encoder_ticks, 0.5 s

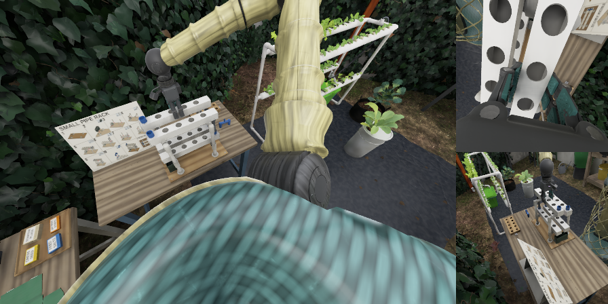R joints 136 57 32 116 -75 -66 -24, 640 -368 346, 1 -1 -100, 93 -37 1, 46. Torso joints 796. Base. Camera 81 -56 854, 34 -44 -83, -80 -60 -1
3596,2691,2414,3364,1195,1299,1769,46,796,0,0,2048

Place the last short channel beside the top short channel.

3564,2691,2409,3364,1170,1328,1779,36,796,0,0,2048
